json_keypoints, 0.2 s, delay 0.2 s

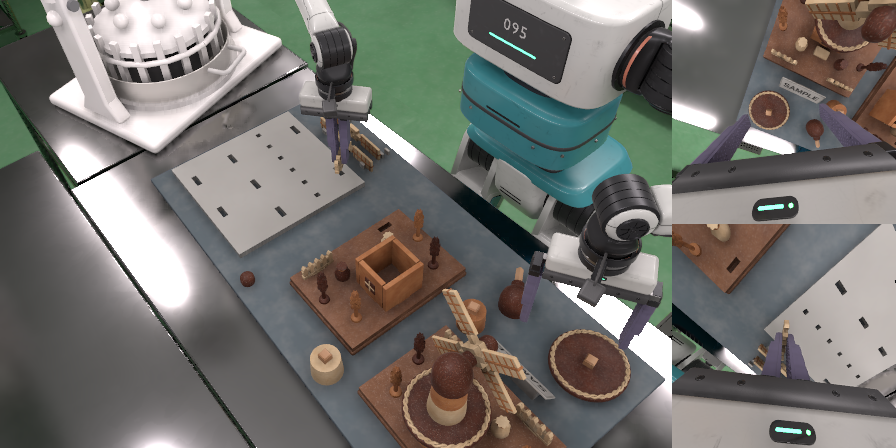R 366 -211 103, 0 0 -100, 61 -79 0, 8. L 380 360 181, 0 1 -100, 50 -86 -1, 128. Base. Camera 910 545 997, -36 -53 -77, -78 62 -6
{"right": {"points": [366.2, -211.1, 223.0, 357.1, -200.3, 103.0, 374.3, -222.7, 103.0]}, "left": {"points": [380.1, 359.3, 300.6, 417.0, 296.1, 180.1, 342.7, 424.0, 181.1]}, "base": [0.0, 0.0, 0.000]}

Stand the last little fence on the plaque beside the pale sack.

{"right": {"points": [374.2, -145.8, 220.6, 369.5, -132.5, 100.7, 379.1, -158.0, 100.6]}, "left": {"points": [380.2, 359.6, 300.5, 417.1, 296.3, 180.0, 342.8, 424.3, 180.9]}, "base": [-0.1, 0.0, 0.000]}
